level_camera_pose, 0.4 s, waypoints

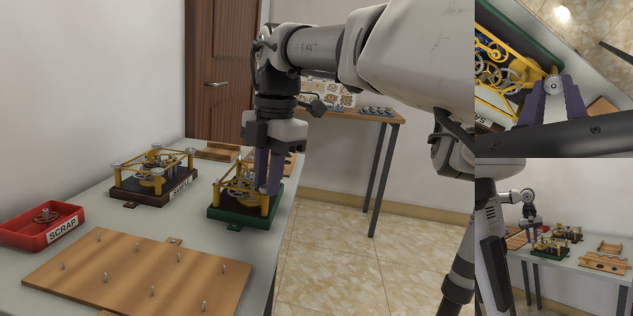R 62 210 474, -1 100 0, 58 0 -81, 24. Base. Camera 294, 2 33 94, 100 -6 0
R516552368499600500558500419024 B500500500

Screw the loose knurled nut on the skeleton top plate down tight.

R516552368500600500464500407019
